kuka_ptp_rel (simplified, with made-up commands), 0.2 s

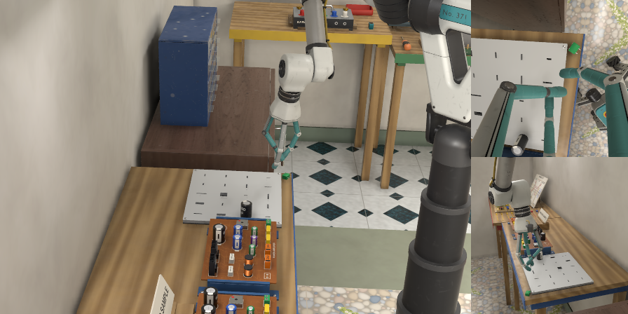R joints 56 113 -131 140 17 -50 -47, 90 -503 79, 0 -20 -98, -31 93 -19, 39, tips 0 23 184, 21 12 199, -26 15 201. Torso joints 521. Base. Camera 1445 790 1033, -61 -65 -45, -74 67 2

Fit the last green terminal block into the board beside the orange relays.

PTP_REL {A1 -2.39, A2 -3.82, A3 -8.76, A4 -4.68, A5 -18.63, A6 -0.53, A7 19.17}
GRIP(39.2)
